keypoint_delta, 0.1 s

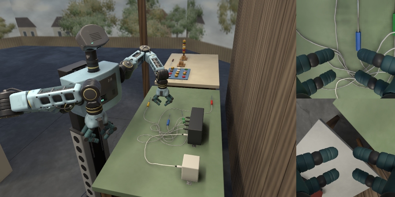R -218 538 684, 0 100 0, 85 1 52, 18, tips 19 -17 109, 19 17 109, -19 17 109, -19 -17 109. L 64 722 1266, 0 100 0, 96 0 -29, 28, tips 19 22 109, 19 -22 109, -19 -22 109, -19 22 109. Base. Camera 853, -2 47 88, 100 5 0

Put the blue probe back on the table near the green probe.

done
